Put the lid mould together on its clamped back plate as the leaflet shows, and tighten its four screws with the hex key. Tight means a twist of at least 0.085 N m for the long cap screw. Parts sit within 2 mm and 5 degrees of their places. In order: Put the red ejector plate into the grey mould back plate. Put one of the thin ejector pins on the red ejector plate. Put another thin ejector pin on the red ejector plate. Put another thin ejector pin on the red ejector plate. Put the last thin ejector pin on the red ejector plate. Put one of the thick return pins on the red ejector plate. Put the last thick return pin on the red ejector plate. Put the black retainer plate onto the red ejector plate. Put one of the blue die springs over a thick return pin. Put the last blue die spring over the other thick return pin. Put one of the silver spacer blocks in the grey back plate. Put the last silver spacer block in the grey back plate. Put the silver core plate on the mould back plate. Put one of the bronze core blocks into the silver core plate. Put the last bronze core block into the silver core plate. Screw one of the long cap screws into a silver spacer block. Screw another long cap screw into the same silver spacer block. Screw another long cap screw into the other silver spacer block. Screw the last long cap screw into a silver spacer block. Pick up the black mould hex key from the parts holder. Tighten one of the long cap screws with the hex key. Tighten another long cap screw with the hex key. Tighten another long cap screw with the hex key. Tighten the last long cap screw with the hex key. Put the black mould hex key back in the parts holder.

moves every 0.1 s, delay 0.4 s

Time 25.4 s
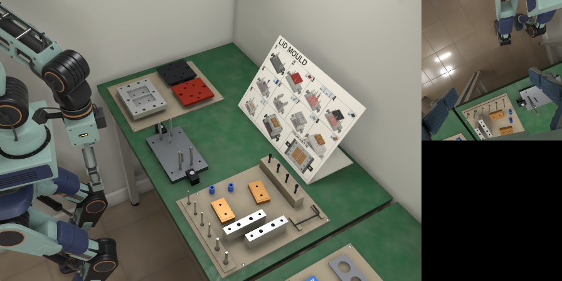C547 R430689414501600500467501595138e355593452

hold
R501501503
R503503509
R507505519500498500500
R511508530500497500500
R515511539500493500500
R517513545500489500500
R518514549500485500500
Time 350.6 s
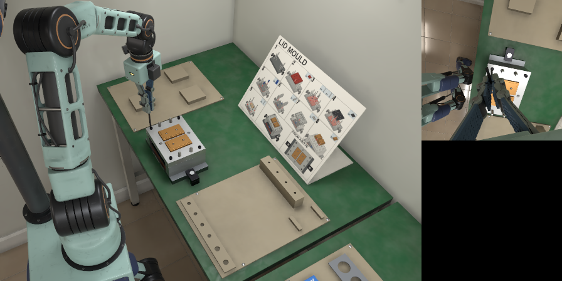C547 R451712495500600499546501589004e423603422

R501500499500442501500
R502500500500443501500
R502500500500442500500
R502500501500442500500e506499500
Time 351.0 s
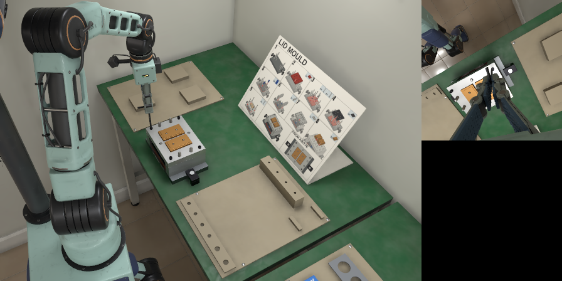C547 R452713494501600499462501593004e427602421

R502500502499443501500
R501500503499443501500
R501500503500442500500
R500500503500442500500
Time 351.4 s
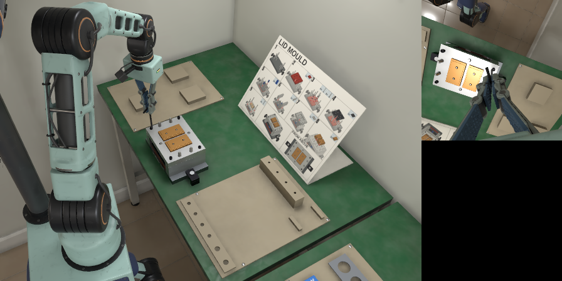C547 R452713494501600500405501531004e432601419

R499500503500443501500
R498500504500444501500
R498500503500442501500e506501500
R497500502500442501500
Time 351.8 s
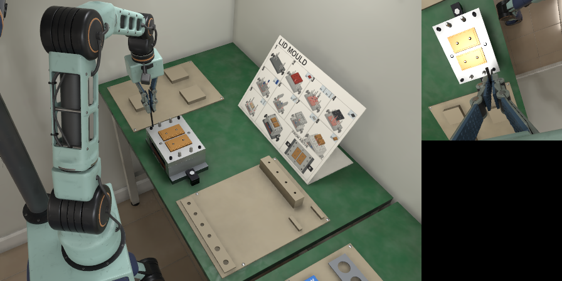C547 R453713495502600500415501447004e436601420

R496500501500443501500
R496500500500443500500
R496500499500445500500
R497500499500459501500
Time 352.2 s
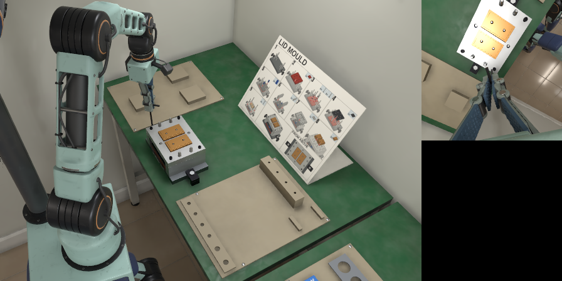C547 R452713497501600500486501401004e440602420

R498500499500474501500
R499500499500488500500
R500500500500496500500
R500500500
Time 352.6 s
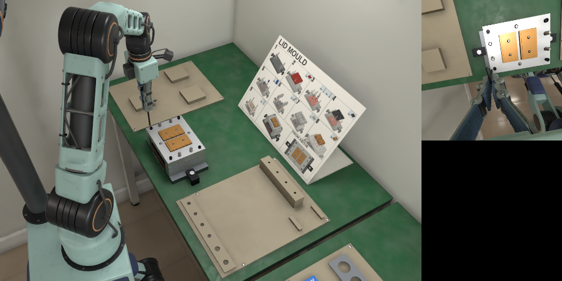C547 R450713497501600501563500422004e444602419

hold
R500500499
R503500497500502499500
R505501494500503499500
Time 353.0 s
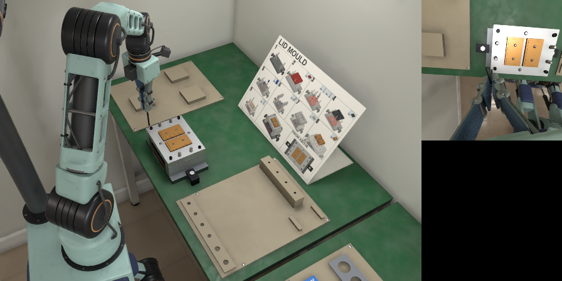C547 R450713496500600501575500434004e445602419

R504501495
R502501498
R500504500
R499506500500501500500
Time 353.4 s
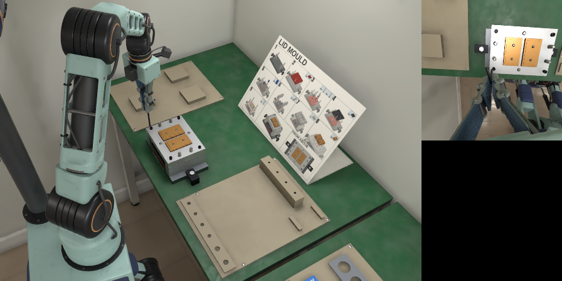C547 R451713495501600501574500432004e445602418

R500504500500506500500
R500501500500514500500
R500501500500531500500
R500501500500548499500e488500503
